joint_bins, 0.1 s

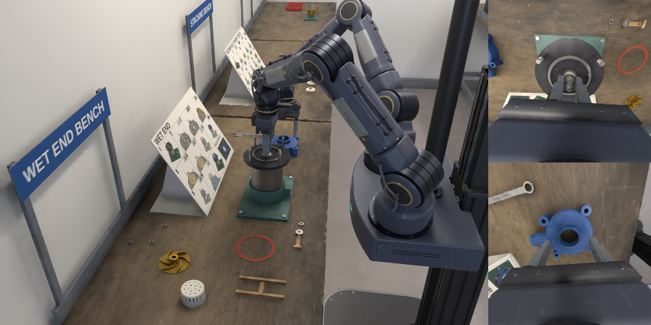R joints 41 33 18 101 -40 45 -83, 423 -407 80, 0 0 -100, -99 10 0, 76. L joints -34 49 8 83 -24 64 51, 443 -84 194, 0 0 -100, 5 100 0, 22. Torso joints 527. Base. Camera 269 1134 888, 17 -84 -52, -98 -18 -3

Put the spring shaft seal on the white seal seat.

128 128 128 128 128 128 128 176 128 128 128 128 128 128 129 83 128 128 128 128
